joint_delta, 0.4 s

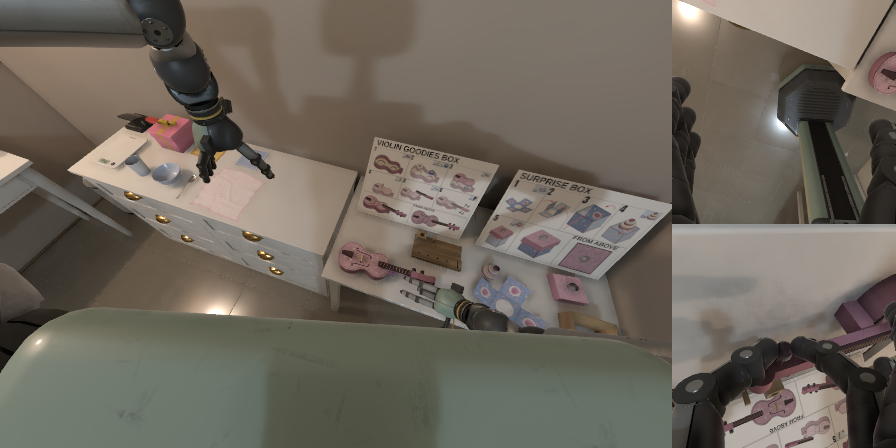R joints 26 77 -102 119 22 -22 -1, 330 -283 50, 54 31 -78, 0 93 36, 8, tips 0 -13 144, 23 78 145, 0 12 146, -23 78 145. L joints 130 44 -126 112 -74 23 -118, 494 263 394, 0 0 -100, 0 -100 0, 126, tips 0 76 145, 23 -74 147, 0 -74 147, -23 -74 147. Torso joints 867. Base. Camera 121 3 798, 51 3 -86, 6 -100 0

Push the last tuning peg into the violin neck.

R505499504499491499506492t500511495i500500500m500482492r500500500 B500500500
